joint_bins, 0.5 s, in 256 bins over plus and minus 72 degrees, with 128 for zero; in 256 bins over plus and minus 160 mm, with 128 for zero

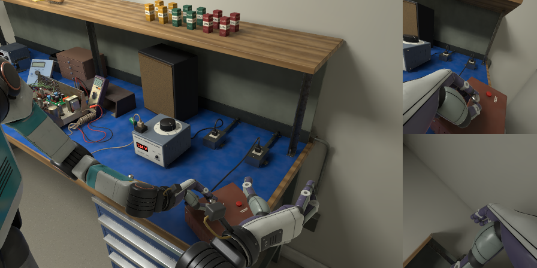R joints 24 37 -21 111 -136 24 -93, 586 -110 378, 37 93 -4, 93 -36 7, 93, tips 15 -10 122, 21 103 119, 4 105 123, -13 105 119, -28 101 98. L joints 13 21 -47 109 -35 -84 139, 504 110 109, 76 -24 -60, -31 -95 0, 12, tips 21 -33 121, 30 -59 122, 9 -61 123, -8 -29 65, -17 -31 57. Torso joints 595. Camera 366 -499 788, 15 81 -57, 98 -18 0

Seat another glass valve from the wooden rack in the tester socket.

127 128 129 129 127 128 128 255 128 128 128 128 128 128 128 128 128 128 128 128 128 128 128 128 129 130 133 130 126 125 1 128 128 128 128 127 128 128 128 128 128 128 128 128 128 128 128
